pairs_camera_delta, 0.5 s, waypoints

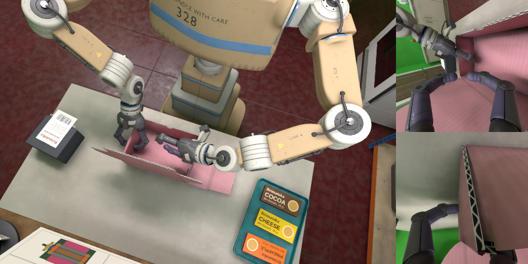R -226 57 860, -10 83 54, 97 21 -15, 4, tips 0 -12 129, 0 9 130. L -112 37 760, -81 -13 57, 43 51 74, 16, tips 0 17 130, 0 -16 131. Base. Camera 854, 6 -36 -93

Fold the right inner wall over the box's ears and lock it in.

R: position x=+0 y=+0 z=+0 rotation rx=+0.0 ry=+0.2 rz=+0.0 grip=-4 thumb thumb_x=+0 thumb_y=+12 thumb_z=-8 index index_x=+0 index_y=-19 index_z=-13 | L: position x=-93 y=-22 z=+9 rotation rx=-8.3 ry=+3.4 rz=-4.7 grip=-15 thumb thumb_x=+0 thumb_y=-7 thumb_z=+0 index index_x=+0 index_y=+9 index_z=+0 | base forward=+0 left=+0 turn_left=+0.0
